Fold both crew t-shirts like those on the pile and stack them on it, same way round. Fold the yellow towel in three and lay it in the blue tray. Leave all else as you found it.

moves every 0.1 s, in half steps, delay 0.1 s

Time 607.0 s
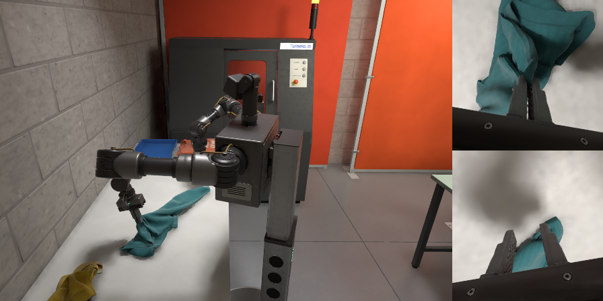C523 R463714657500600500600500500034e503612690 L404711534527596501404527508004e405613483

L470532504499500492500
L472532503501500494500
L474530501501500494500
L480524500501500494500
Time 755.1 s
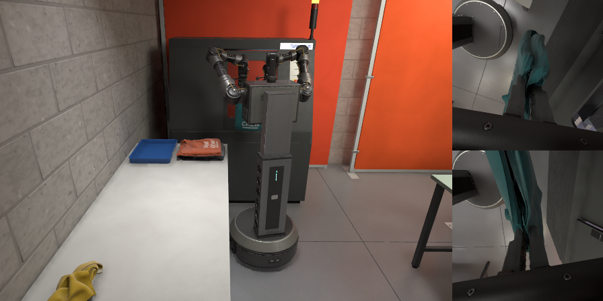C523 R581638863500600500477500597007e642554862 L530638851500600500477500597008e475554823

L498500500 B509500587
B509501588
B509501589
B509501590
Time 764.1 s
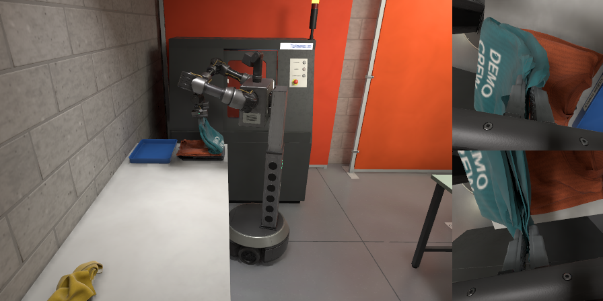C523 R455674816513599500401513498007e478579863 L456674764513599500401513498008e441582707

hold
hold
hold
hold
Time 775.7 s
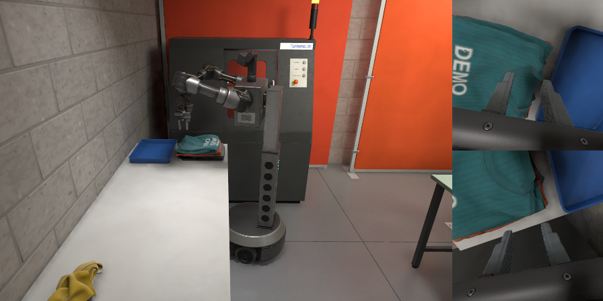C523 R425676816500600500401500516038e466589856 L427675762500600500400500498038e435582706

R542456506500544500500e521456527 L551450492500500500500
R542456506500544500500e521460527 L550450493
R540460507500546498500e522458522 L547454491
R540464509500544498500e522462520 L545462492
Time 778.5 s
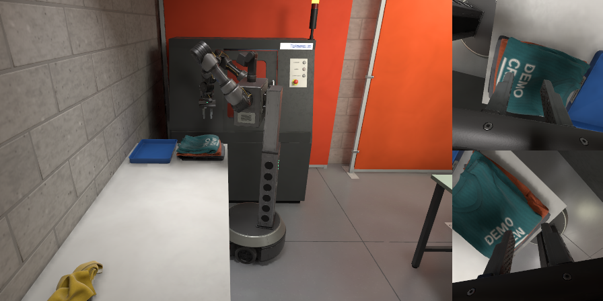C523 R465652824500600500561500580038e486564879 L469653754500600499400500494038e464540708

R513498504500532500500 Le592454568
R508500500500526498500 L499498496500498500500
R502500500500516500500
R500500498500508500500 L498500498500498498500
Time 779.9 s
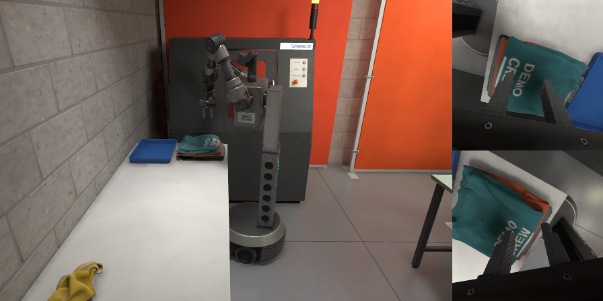C523 R468652825500600500576500564038e487565881 L470652753501600499400500492038e485528722

L492516500502502502540
L483536497502504502540e444528496
L475558495504506499540e404552486
L468572492504508499540e379574474
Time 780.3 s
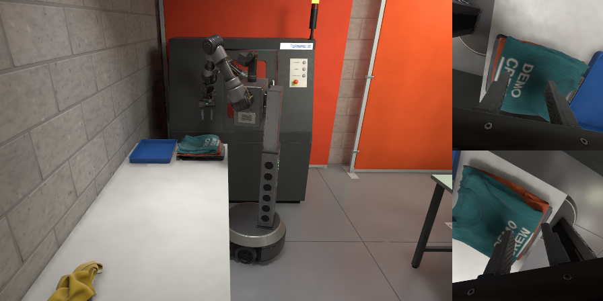C523 R468652825500600500576500565038e487565881 L468656753500600500400500493057e481530722

L465584486504508499540e367596464
L468592482504510499500e369614453
L476594478504510499500e381624449
L483592475506510499500e398628444
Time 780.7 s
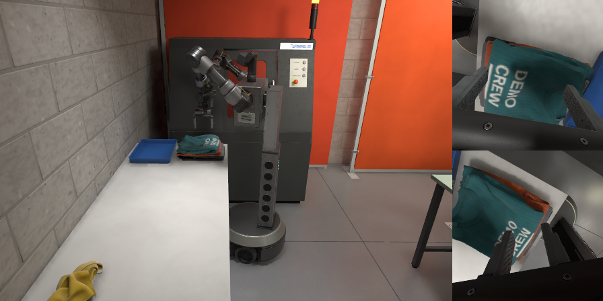C523 R467652825500600500576500564038e487565881 L462672751502600503400502499104e457548716

L493588475514510497500e413636417
L500586476524510496500e430650379
L505584471531510492500e457666337
L507582464535510491500e493678310
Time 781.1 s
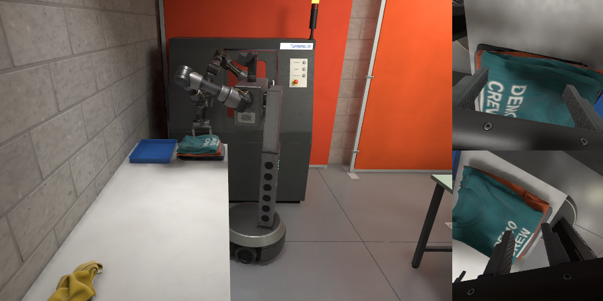C523 R467652825500600500576500564038e487565881 L460689746505599513400504507104e439574700

L514580455537510493500e536684292
L519578452539508493500e576676299
Re500498500 L523572449537508491500e600644327
L525564450533508492500
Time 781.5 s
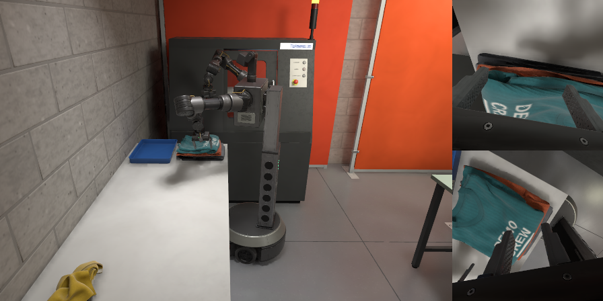C523 R467652824500600500576500565038e487565881 L463705738512592536401508514104e443608663

L522552457528508495500
L518538468522506498500e571548436
L511520482
L505508493506500499500
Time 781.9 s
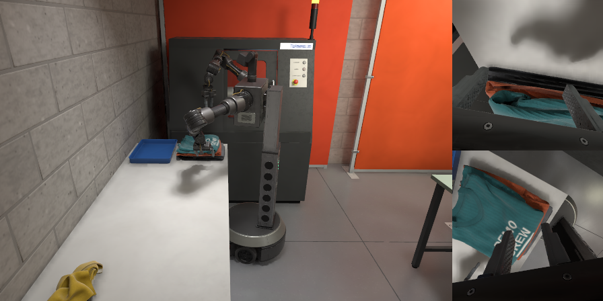C523 R467652825500600500576500565038e487564881 L467714730518584551402508520104e459623643

hold
L500500502
hold
hold
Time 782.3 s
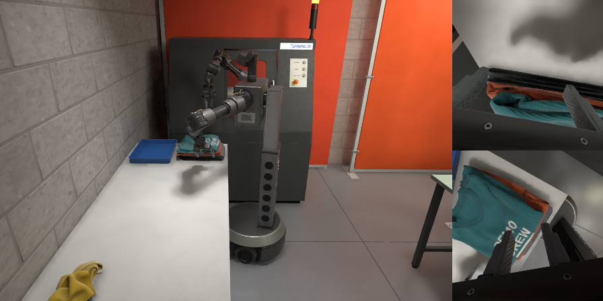C523 R467652825500600500576500565038e487564881 L467715730518584552402509520104e462624641

hold
L500500502
hold
hold
hold
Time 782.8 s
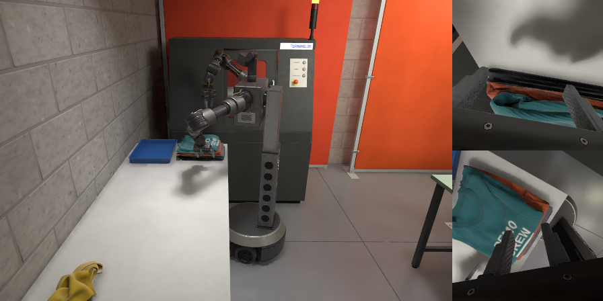C523 R467652825500600500576500565038e487564881 L467715730518584552402509520104e462624641

hold
B496500500
B484500500
B468500500
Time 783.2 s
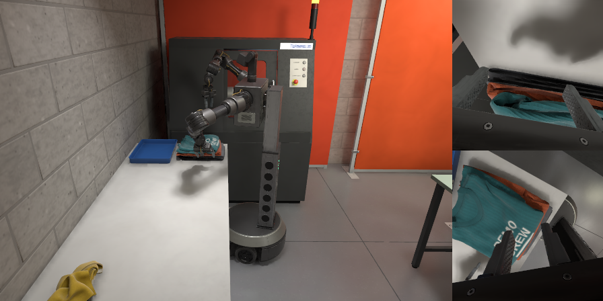C523 R468652824500600500576500565038e488564881 L468715730518584552402509520104e462624641

L510496498 B455500500
B450500500
B453500500
B466500500
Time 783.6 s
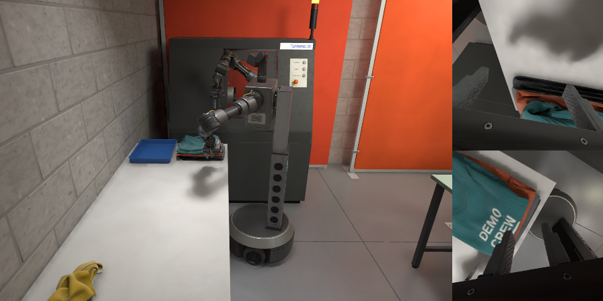C523 R487652820500600500576500565038e503564877 L487714725518584552402508520104e478624637

B483500500
hold
hold
hold
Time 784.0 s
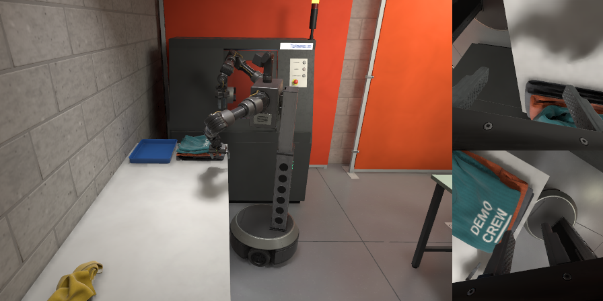C523 R492652818500600500576500565038e512564875 L492715724518584552402509520104e487624634

hold
hold
hold
hold
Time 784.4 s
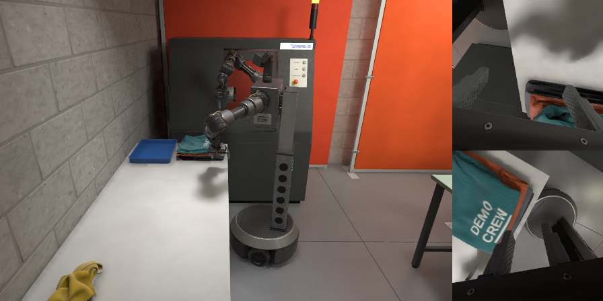C523 R493652818500600500576500565038e512564875 L493714724518584552402508520104e487624635

R494512499500506500504 L493488503494498501460
R495524495500512500500 L491470508490496502460
R494540491500520500500 L489450516482496503460
R490552492500526500500 L486442521478494504460
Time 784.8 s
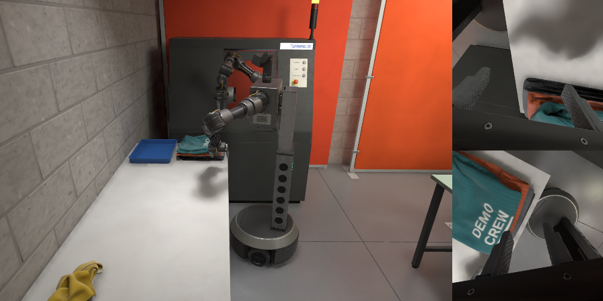C523 R492655817500600500579500561042e511566874 L491711725517586549402509518093e486623635

R486562490500532500500 L479440530472492505460
R482566489500534500500 L474444535470490504471
R481568485500534500500 L474456544470492504500
R481568485500534500500 L475468551472492505500e419434631
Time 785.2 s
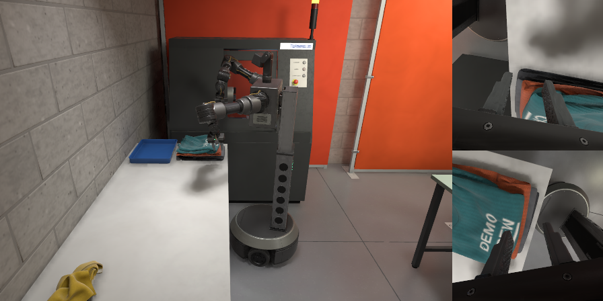C523 R489666815500600500590500543042e505574871 L488700730512593534401508512042e474614647

R481568485500532500500 L475478562475492507500
R479566486500530500500e472548479 L474482570475492507500
R477568484500530500500e471552477 L474484578475492507500
R477568484498528500500e475550476 L476490576477492506500
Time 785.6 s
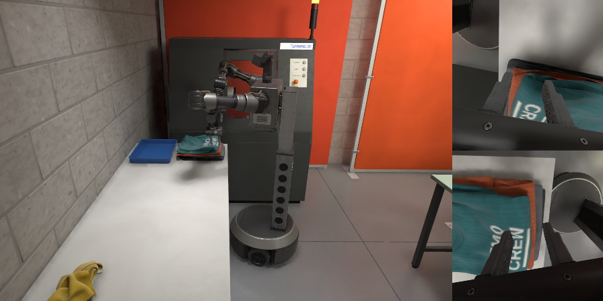C523 R485679812501600500597499523042e498584867 L483696742507598518400506505042e460602674

R481570487498526502500e478554482 L478496567479494508500
R484570491500524502500e481556483 L484504556481496506500
R488568490500518500500 L490520543485498505500
R490566492500514500500 L492536532491498504500
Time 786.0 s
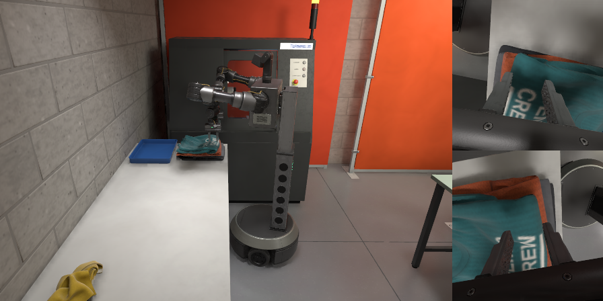C523 R481693810500600500600500506042e494594863 L479696755502600504400502501042e456597700

R493556495500510500500 L495544519494500503500
R495544497500508502500 L496538513496500503500
R500524498 L499522506
L500508502
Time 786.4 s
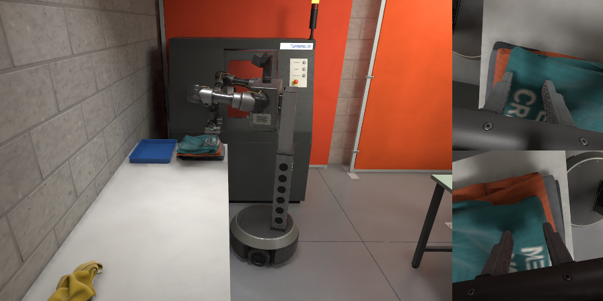C523 R480703809500600500600500500042e491604861 L478703758500600500400500500042e455602711

L500500500500500500500
hold
L500500500
hold
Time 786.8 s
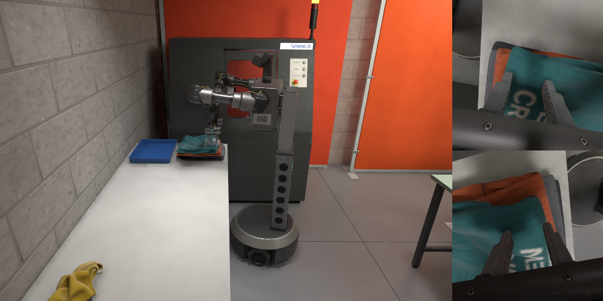C523 R480703809500600500600500500042e491605861 L478703758500600500400500500042e455603712

R498500500
R498504500 L500504500
R496508499 L498508498
R496512499 L496512499
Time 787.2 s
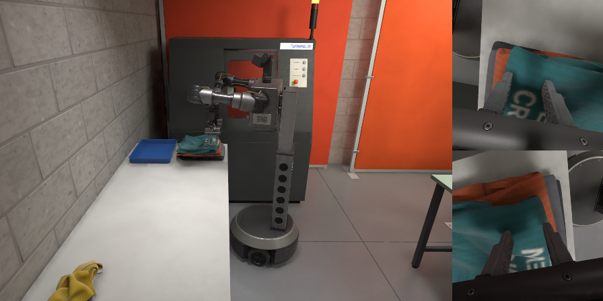C523 R480704809500600500600500500042e491605861 L478704759500600500400500500042e455603712

R496512499 L494512499
R496512501 L496512499
R496512501 L496512501
R496512501 L498512500
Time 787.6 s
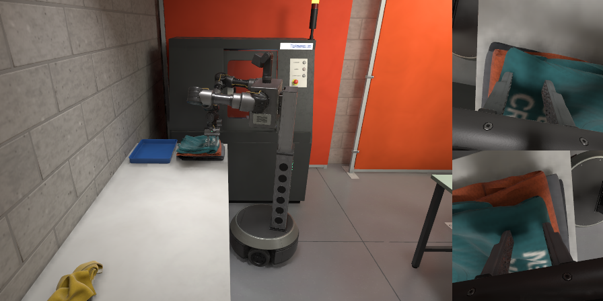C523 R479706809500600500600500500042e491607861 L477706758500600500400500500042e455605711

R498512498 L498512500
R498512498 L498512498
R498514498 L498514498
R498514500 L498514500
